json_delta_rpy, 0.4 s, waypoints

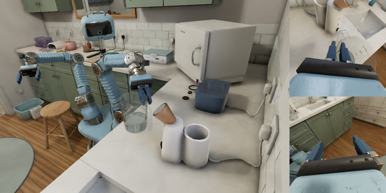R 352 -292 108, 59 72 -35, 78 -63 2, 94. L 267 526 130, 56 62 -54, 77 -64 6, 17. Camera 776 869 495, -72 -50 -49, -54 84 -6

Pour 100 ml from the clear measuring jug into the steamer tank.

{"right": {"position": {"x": 0.2, "y": -0.2, "z": -0.2}, "rotation": {"roll": 0.0, "pitch": 0.0, "yaw": 0.1}}, "left": {"position": {"x": -10.0, "y": -9.4, "z": -0.3}, "rotation": {"roll": -0.4, "pitch": -0.3, "yaw": 13.7}, "grip": 0.00}}
